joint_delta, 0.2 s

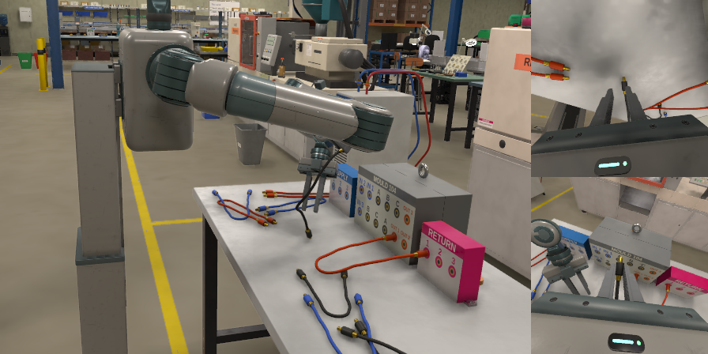R joints 77 25 -87 131 -151 94 86, 599 -7 1178, 74 20 -65, 26 -96 0, 17. L joints 72 35 -99 85 -69 64 -87, 552 115 943, -32 -43 -84, 80 -60 0, 29. Torso joints 894. Base. Camera -98 -1466 1544, 28 92 -28, 96 -29 3

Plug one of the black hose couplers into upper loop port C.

R503500499500503499501483 L490483503485503495497500 T499 B500500500
